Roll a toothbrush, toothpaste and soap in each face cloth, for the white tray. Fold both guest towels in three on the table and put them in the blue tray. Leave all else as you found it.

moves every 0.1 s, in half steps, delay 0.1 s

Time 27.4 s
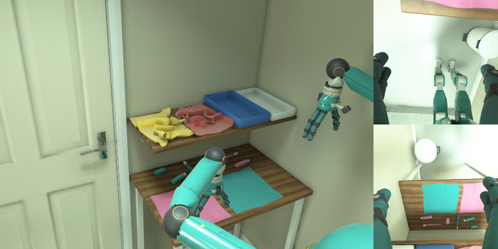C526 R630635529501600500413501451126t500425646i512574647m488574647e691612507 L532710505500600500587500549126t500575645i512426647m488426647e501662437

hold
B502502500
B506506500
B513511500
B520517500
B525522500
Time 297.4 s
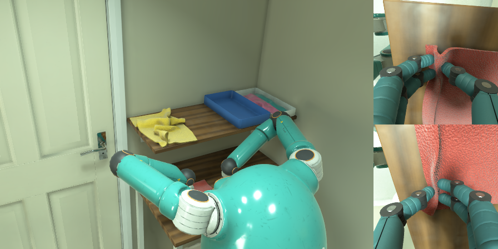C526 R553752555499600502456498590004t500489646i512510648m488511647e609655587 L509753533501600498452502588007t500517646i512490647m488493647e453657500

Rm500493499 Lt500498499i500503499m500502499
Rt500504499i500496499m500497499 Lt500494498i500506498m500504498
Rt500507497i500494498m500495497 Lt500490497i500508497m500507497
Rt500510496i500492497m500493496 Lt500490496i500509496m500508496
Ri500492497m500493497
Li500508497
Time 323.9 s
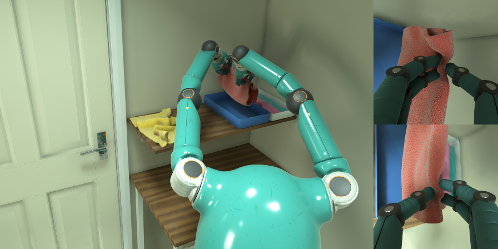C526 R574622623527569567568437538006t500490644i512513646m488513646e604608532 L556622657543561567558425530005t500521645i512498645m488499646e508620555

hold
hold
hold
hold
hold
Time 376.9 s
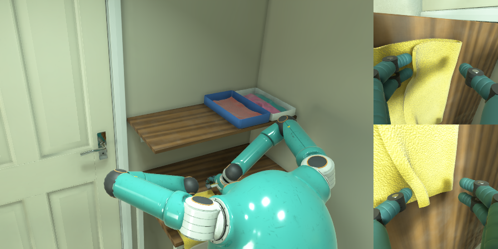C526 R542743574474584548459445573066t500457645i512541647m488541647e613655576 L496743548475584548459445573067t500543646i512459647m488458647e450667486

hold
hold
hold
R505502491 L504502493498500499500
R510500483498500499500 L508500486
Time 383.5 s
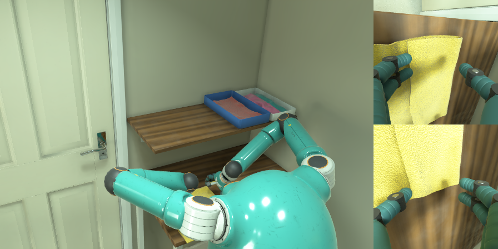C526 R542741574474584548459445573066t500457646i512541647m488541647e613653576 L496740550475584548459445573067t500543646i512459647m488459647e450665486

hold
R502502501500500500500
hold
B496500500
L500502500 B484500500
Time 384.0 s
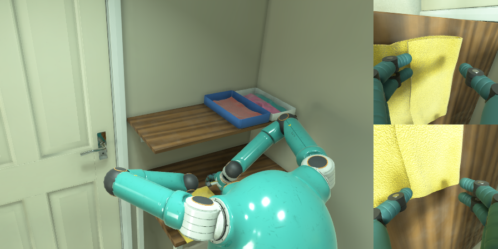C526 R542741575474584548459445573066t500458646i512541647m488541647e613653576 L496741550475584548459445573067t500543646i512459647m488459647e450665486

B468500500
B455500501
B447500501
B447500501
B454500500
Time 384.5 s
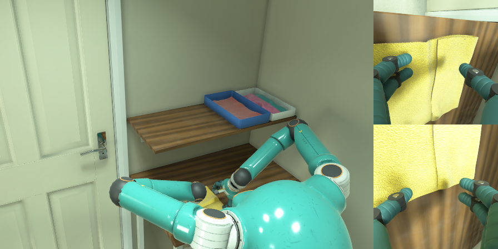C526 R550741559474584548459445573066t500458646i512541647m488541647e621653561 L505740534475584548459445573067t500543646i512459647m488459647e459665470

B467500500
B484500500
hold
hold
hold
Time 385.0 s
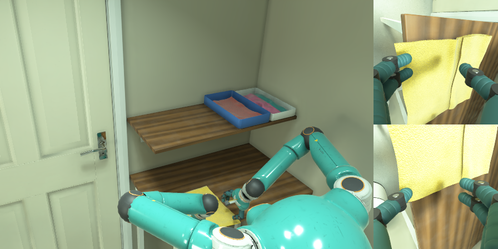C526 R558741545474584548459445573066t500458646i512541647m488541647e629653547 L512740520474584549459445573067t500543646i512459647m488459647e466665457

hold
hold
hold
hold
hold
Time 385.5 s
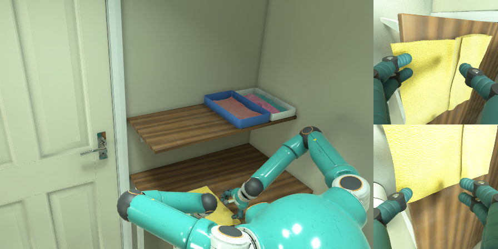C526 R557741546474584548459446573066t500458646i512541647m488541647e628653548 L512741521475584548459445573067t500543646i512459647m488459647e466665457

hold
R510514483 L509514485
R520528470 L517530471
R524534463 L520538466
R523532465 L518534469
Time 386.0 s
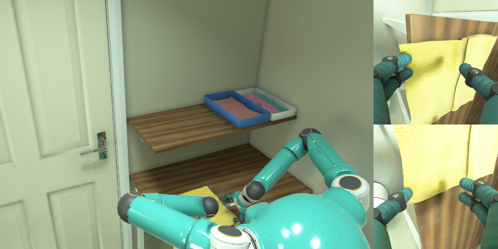C526 R559744543474584548459446573066t500458646i512541647m488541647e628656548 L513744518475584548459446573067t500543646i512459647m488459647e466668457

R516536477500502500500 L515536479
R508538491e491526499 L508538491
R507538497 L502538497e509520505
R507536497 L503536495
R504532498 L504530498
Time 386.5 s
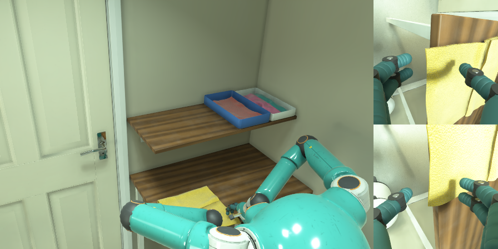C526 R563752538474584548460445573066t500458646i512541647m488541647e627664548 L516753513475584548459445573067t500543646i512459647m488459647e468676458

R502526497 L502526497
R503514495 L503514495
R504506493 L505506491
R505502491i500499500 L506502490
R506502490i500498500m500498500 L506500490t500499500
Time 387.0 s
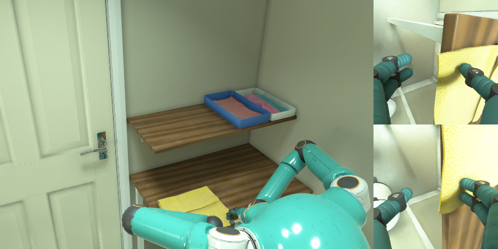C526 R564759537474584548460445573068t500458646i512542647m488542647e627668547 L517759512475584548459445573067t500543646i512459647m488459647e469680457

R506502490 L506500490
R505502491i500497500m500497500 L505502491
R503502495 Lt500498500
L501500498
Ri500496500m500496500
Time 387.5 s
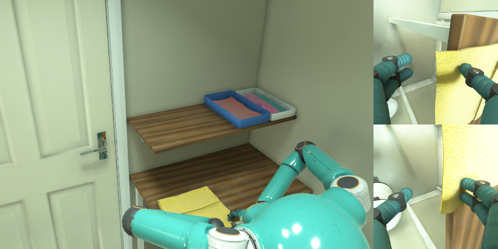C526 R565759535474584548460445573068t500458646i512543647m488543647e627669547 L519759510475584549459445573067t500543646i512459647m488459647e469681457

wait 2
Rm500495500 Lt500497499
Ri500496499
R499498502i500495499 L499496502
R497490505m500495499 L497490505501500503500t500498500
R490490520e497480501 L491490518503500502500
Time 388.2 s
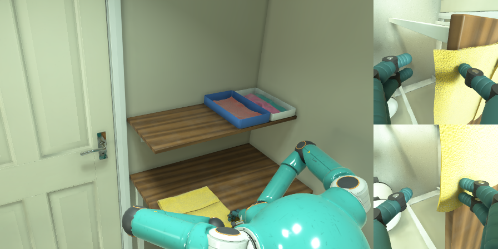C526 R565758535474584548460445573065t500458646i512540646m488540647e627669547 L519758510474584548459445573065t500541645i512459647m488459647e469681457

R478492536i500500501m500499500 L482496534505500503500t500501501
R474494543i500502501m500503501 L475498541
R476498540i500503501 L476498540e499484506
R485498529i500502500 L485498526t500501500
Rm500501500 L494500510
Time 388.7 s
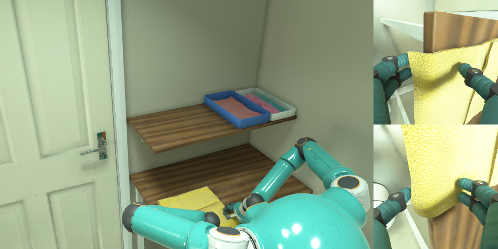C526 R560757544475584548459446574065t500458646i512540647m488540647e627665548 L514757519473582550460443571066t500542646i512459647m488459647e469678458

hold
hold
R501504498 L501504498
R501510498 L501508498
R501512498 L501510498
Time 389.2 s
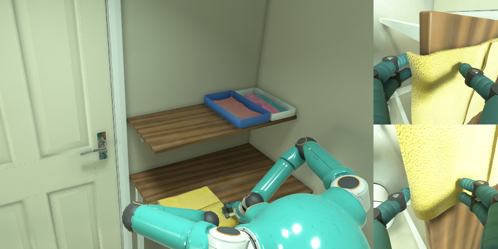C526 R560757544474584548459446574066t500458646i512541647m488541647e627665548 L513758519473582550460443572066t500542646i512459647m488459647e469678458

R501512498 L501510498
R499508502 L499506502
R496504507 L496502507
R494504510 L495500509
R494504510 L495500509
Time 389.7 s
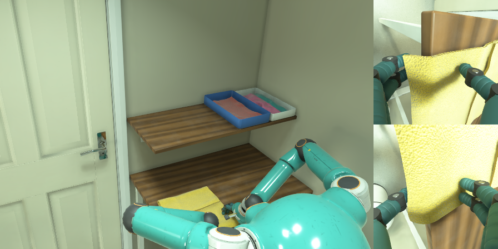C526 R559759545474584548460445573067t500458646i512541647m488541647e627667548 L513759520473582550460443571066t500542646i512459647m488459647e469679458

Ri500499500 L496500507
Rm500499500
hold
Lt500499500
R500502500t500504500i500495500m500495500 L500500500t500496500i500504500m500504500
R503492495500500500500t500505500e497490501 L503490495t500495500i500505500m500505500
R508484491502500501500t500505500i500495500m500495500e500486500 L505480491t500495500i500505500m500505500
